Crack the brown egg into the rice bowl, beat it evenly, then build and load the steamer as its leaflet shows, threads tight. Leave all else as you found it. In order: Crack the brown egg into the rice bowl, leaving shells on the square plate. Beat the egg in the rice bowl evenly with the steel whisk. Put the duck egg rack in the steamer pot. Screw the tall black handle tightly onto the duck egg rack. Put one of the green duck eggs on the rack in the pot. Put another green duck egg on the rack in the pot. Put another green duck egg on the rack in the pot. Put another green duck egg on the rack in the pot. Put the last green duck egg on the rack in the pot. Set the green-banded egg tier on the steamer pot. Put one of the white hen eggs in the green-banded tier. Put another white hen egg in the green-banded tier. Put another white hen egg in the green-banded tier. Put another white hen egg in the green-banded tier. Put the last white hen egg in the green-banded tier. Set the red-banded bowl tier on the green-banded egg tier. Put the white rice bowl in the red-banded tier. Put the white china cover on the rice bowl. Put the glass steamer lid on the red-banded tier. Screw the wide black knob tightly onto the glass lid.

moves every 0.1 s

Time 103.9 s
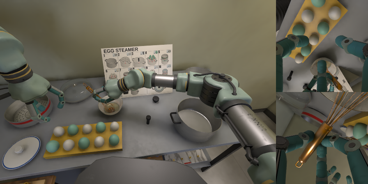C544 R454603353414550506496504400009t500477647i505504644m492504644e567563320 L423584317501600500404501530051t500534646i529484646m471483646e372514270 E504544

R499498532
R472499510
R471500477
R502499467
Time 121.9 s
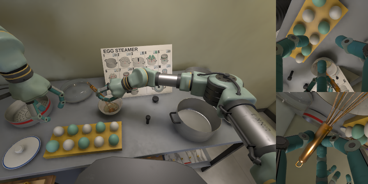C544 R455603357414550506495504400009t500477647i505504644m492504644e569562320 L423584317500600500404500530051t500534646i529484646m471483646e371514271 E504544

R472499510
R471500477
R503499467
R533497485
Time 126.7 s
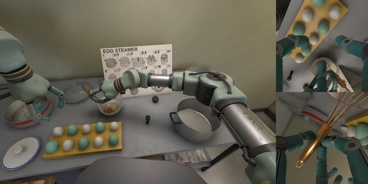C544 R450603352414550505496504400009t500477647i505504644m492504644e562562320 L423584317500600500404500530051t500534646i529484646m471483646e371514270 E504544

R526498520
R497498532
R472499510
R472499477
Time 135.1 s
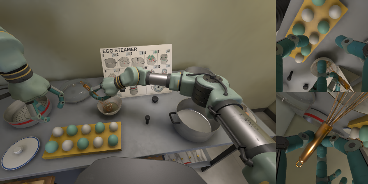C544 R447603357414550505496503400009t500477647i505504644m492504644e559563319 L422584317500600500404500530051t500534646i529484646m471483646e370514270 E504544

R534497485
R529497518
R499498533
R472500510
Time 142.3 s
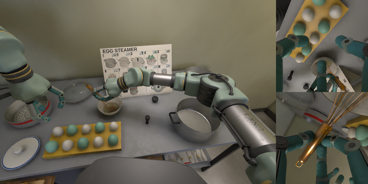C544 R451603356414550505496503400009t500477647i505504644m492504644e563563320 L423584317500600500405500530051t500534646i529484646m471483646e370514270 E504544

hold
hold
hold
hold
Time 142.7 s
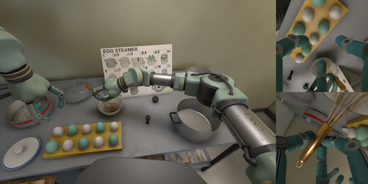C544 R451603356414550505496504400009t500477647i505504644m492504644e564563320 L423584317500600500404500530051t500534646i529484646m471483646e371514270 E504544

hold
hold
hold
hold
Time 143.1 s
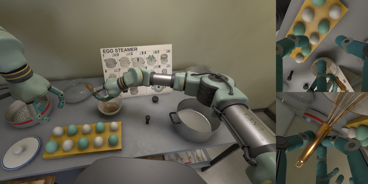C544 R451603356414550505496503400009t500477647i505504644m492504644e563563320 L423584317500600500404500530051t500534646i529484646m471483646e371514270 E504544

hold
hold
hold
hold
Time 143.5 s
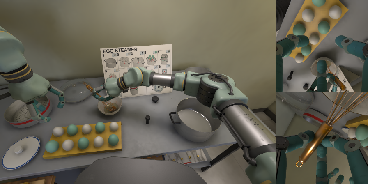C544 R451603356414550505496503400009t500477647i505504644m492504644e563563320 L423584317500600500404500530051t500534646i529484646m471483646e371514270 E504544

hold
R501498508
R499497513
R491497498
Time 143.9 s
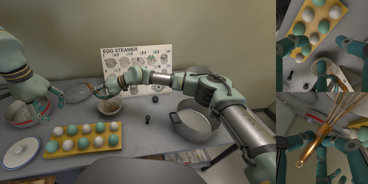C544 R451603359414550505496503400009t500477647i505504644m492504644e562564320 L423584317500600500404500530051t500534646i529484646m471483646e371514270 E504544

R487497475
R508498472
R532498490
R526499520
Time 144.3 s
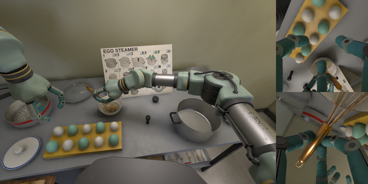C544 R455603353414550506496504400009t500477647i505504644m492504644e567561320 L423584317501600500404500530051t500534646i529484646m471483646e371514271 E504544

R497498532
R472499509
R472499476
R504499467
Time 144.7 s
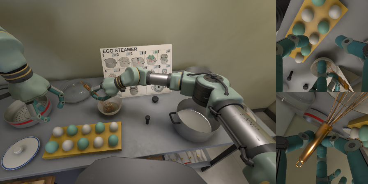C544 R447603354414550505496503400009t500477647i505504644m492504644e560563319 L422584317500600500404501530051t500534646i529484646m471483646e371514270 E504544

R534497486
R529497518
R498498533
R472499510
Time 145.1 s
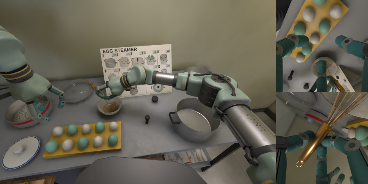C544 R454603358414550506496504400009t500477647i505504644m492504644e564564320 L423583317500600500404500530051t500534646i529483646m471483646e370514271 E504544

R471499477
R503498467
R534497485
R529498518
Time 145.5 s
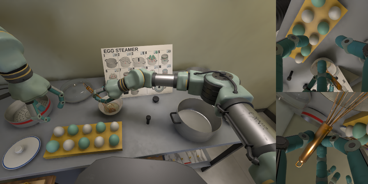C544 R452603352414550506496504400009t500477647i505504644m492504644e567561320 L423584317501600500404501530051t500534646i529484646m471483646e372514270 E504544

R499498532
R472499510
R471499477
R503499467
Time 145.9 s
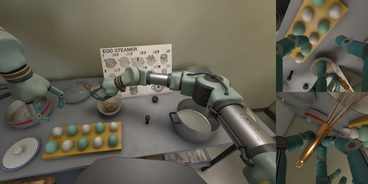C544 R447603354414550505496503400009t500477647i505504644m492504644e560563319 L422584317500600500404501530051t500534646i529484646m471483646e371514270 E504544

R533497485
R529497518
R499498533
R472500510
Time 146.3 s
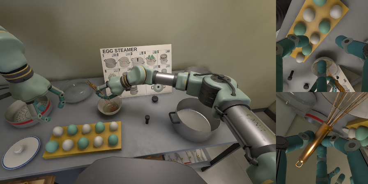C544 R452603360413550505496504400009t500477647i505504644m492504644e564563320 L422584317500600500405500530051t500534646i529483646m471483646e370514271 E504544

R471500477
R502499467
R534497485
R529497517
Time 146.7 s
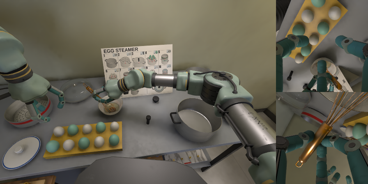C544 R455603353414550506496504400009t500477647i505504644m492504644e567561320 L423584317501600500404501530051t500534646i529484646m471483646e372514270 E504544

R499497532
R472499510
R471499477
R503499467
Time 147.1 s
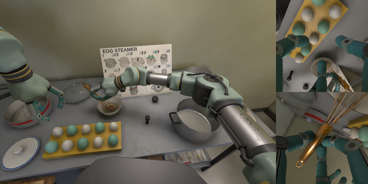C544 R447603354414550505496503400009t500477647i505504644m492504644e560563319 L422584317500600500404501530051t500534646i529484646m471483646e371514270 E504544

R533497485
R529498518
R499498533
R473499510
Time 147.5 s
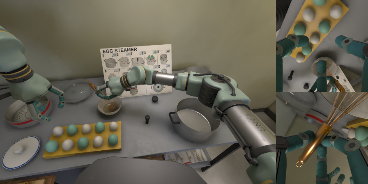C544 R452603360413550505496504400009t500477647i505504644m492504644e564564320 L422584317500600500405500530051t500534646i529483646m471483646e370514271 E504544

R471499477
R503499467
R533497485
R529497518
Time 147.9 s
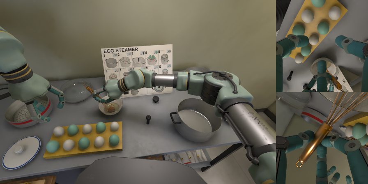C544 R455603353414550506496504400009t500477647i505504644m492504644e567561320 L423584317501600500404501530051t500534646i529484646m471483646e372514270 E504544

R499498533
R475499512
R473500481
R492498474
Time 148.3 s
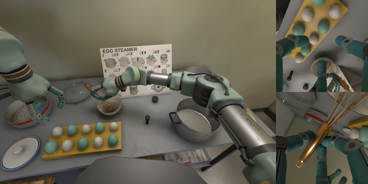C544 R448603357414550505496503400009t500477647i505504644m492504644e560563319 L422584317500600500404500530051t500534646i529484646m471483646e370514270 E504544

R510497489
R517497504
hold
R504499501
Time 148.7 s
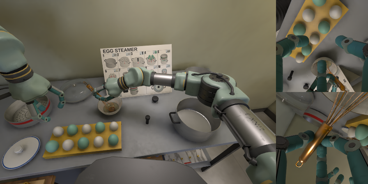C544 R451603356414550505496503400009t500477647i505504644m492504644e564563320 L423584317500600500404500530051t500534646i529484646m471483646e371514271 E504544

hold
hold
hold
hold
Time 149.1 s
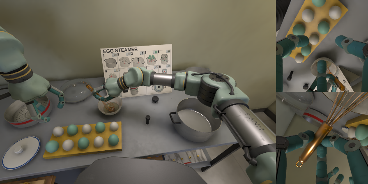C544 R451603356414550505496503400009t500477647i505504644m492504644e564562320 L423584317500600500404500530051t500534646i529484646m471483646e371514270 E504544

R500498509
R497498515
R488499498
R486499475
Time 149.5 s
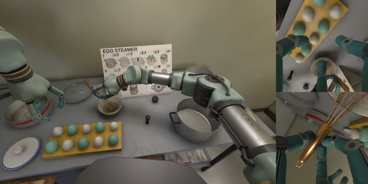C544 R449603357414550505496503400009t500477647i505504644m492504644e561564319 L423584317500600500404500530051t500534646i529484646m471483646e371514270 E504544

R508499471
R533497490
R526498520
R497498533
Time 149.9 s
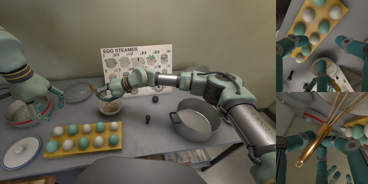C544 R455603355414550506495504400009t500477647i505504644m492504644e569562320 L423584317500600500404500530051t500534646i529484646m471483646e371514271 E504544

R472499510
R472499477
R504498467
R534497485
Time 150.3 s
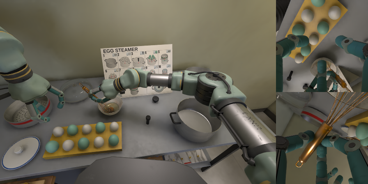C544 R450603352414550505496504400009t500477647i505504644m492504644e562561320 L423584317501600500404501530051t500534646i529484646m471483646e372514270 E504544

R529497518
R498498532
R472500510
R471500477
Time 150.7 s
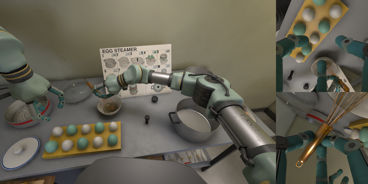C544 R450603360413550505496503400009t500477647i505504644m492504644e560564320 L422584317500600500405500530051t500534646i529484646m471483646e370514270 E504544

R503499467
R534496485
R529497517
R499498532
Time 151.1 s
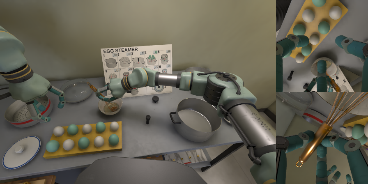C544 R455603357414550506495504400009t500477647i505504644m492504644e568562320 L423584317500600500404500530051t500534646i529484646m471483646e371514271 E504544

R472500510
R471499477
R503499468
R533497485
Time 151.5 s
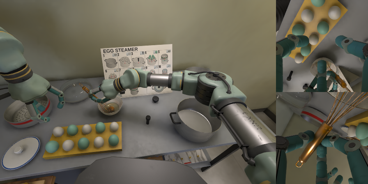C544 R448603352414550505496503400009t500477647i505504644m492504644e562561320 L423584317501600500404501530051t500534646i529484646m471483646e371514270 E504544

R529498518
R499498532
R472499510
R471499477
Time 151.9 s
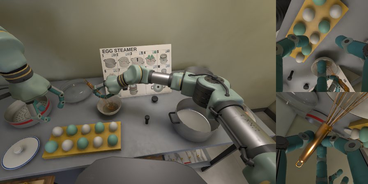C544 R449603359414550505496503400009t500477647i505504644m492504644e560564319 L422584317500600500405500530051t500534646i529484646m471483646e370514270 E504544

R502498467
R533497485
R529497518
R499498532
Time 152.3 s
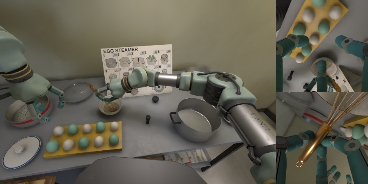C544 R456603355414550506495504400009t500477647i505504644m492504644e569562320 L423584317500600500404500530051t500534646i529484646m471483646e371514271 E504544

R472499510
R471500477
R503499468
R533497485
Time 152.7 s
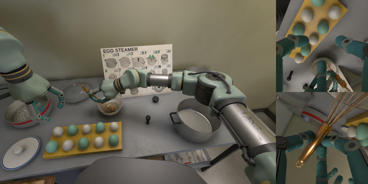C544 R450603352414550505496503400009t500477647i505504644m492504644e562561320 L423584317501600500404501530051t500534646i529484646m471483646e372514270 E504544

R529497517
R499498532
R472499510
R471499477
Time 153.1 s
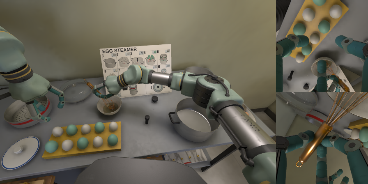C544 R448603359414550505496503400009t500477647i505504644m492504644e560564319 L422584317500600500405500530051t500534646i529484646m471483646e370514270 E504544

R502499467
R533497485
R529497518
R500497533
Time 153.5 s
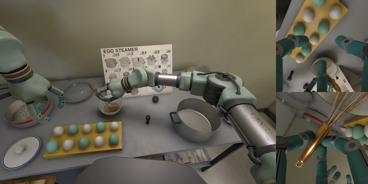C544 R455603357414550506495504400009t500477647i505504644m492504644e568562320 L423584317500600500404500530051t500534646i529484646m471483646e371514271 E504544

R475499512
R473500481
R491499474
R510497489
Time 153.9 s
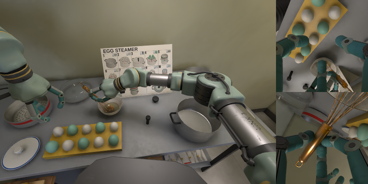C544 R448603354414550505496504400009t500477647i505504644m492504644e562562320 L423584317501600500404501530051t500534646i529484646m471483646e372514270 E504544

R517497504
hold
R504499501
hold
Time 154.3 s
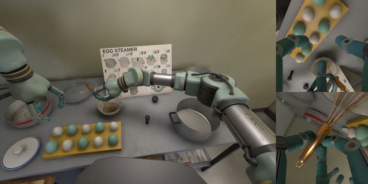C544 R451603356414550505496503400009t500477647i505504644m492504644e563563320 L423584317500600500405500530051t500534646i529484646m471483646e370514270 E504544

hold
hold
hold
R500498509
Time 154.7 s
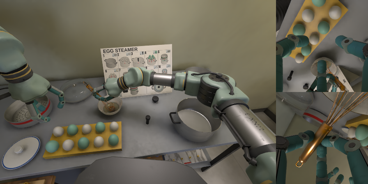C544 R451603356414550505496504400009t500477647i505504644m492504644e564562320 L423584317500600500404500530051t500534646i529484646m471483646e371514270 E504544

R497499515
R489499498
R486499475
R508498471
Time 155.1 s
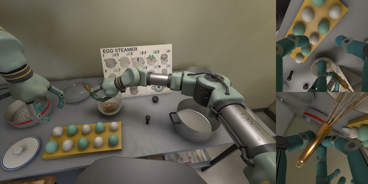C544 R447603354414550505496503400009t500477647i505504644m492504644e561563320 L423584317500600500404500530051t500534646i529484646m471483646e371514270 E504544

R533497490
R526498520
R497498533
R472499509
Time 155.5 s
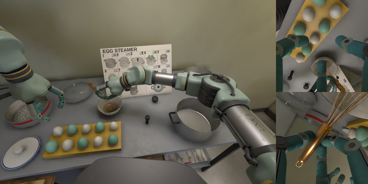C544 R452603360413550505496503400009t500477647i505504644m492504644e564564320 L422584317500600500405500530051t500534646i529484646m471483646e370514271 E504544

R472499476
R504498467
R534497485
R529498518
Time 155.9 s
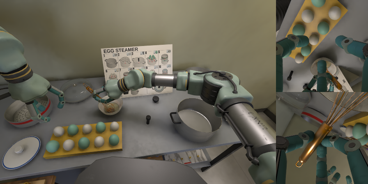C544 R452603352414550506496504400009t500477647i505504644m492504644e567561320 L423584317501600500404501530051t500534646i529484646m471483646e372514270 E504544

R498498533
R472499510
R471499477
R503499467
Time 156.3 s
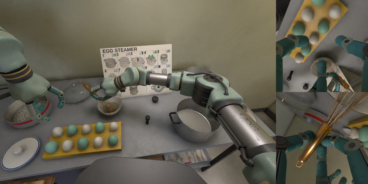C544 R447604354414550505496503400009t500477647i505504644m492504644e560563319 L422584317500600500404501530051t500534646i529484646m471483646e371514270 E504544

R533497485
R529497518
R499498532
R472500510
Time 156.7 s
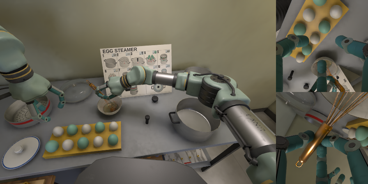C544 R452603360413550505496504400009t500477647i505504644m492504644e564563320 L422584317500600500405500530051t500534646i529483646m471483646e370514271 E504544

R471500477
R502499468
R533496485
R528497518
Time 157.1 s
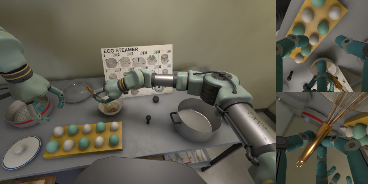C544 R454603353414550506496504400009t500477647i505504644m492504644e567561320 L423584317501600500404501530051t500534646i529484646m471483646e372514270 E504544

R499498532
R472500510
R471499477
R503498467
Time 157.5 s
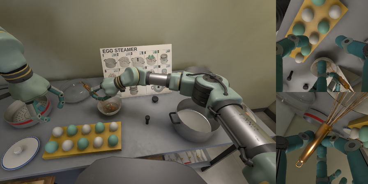C544 R447604354414550505496503400009t500477647i505504644m492504644e560563319 L422584317500600500404501530051t500534646i529484646m471483646e371514270 E504544

R534497485
R529498518
R499498532
R472499510
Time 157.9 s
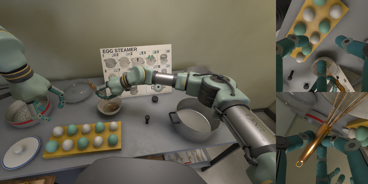C544 R452603360413550505496503400009t500477647i505504644m492504644e564564320 L422584317500600500405500530051t500534646i529483646m471483646e370514271 E504544

R471499477
R503499467
R533497485
R529497518
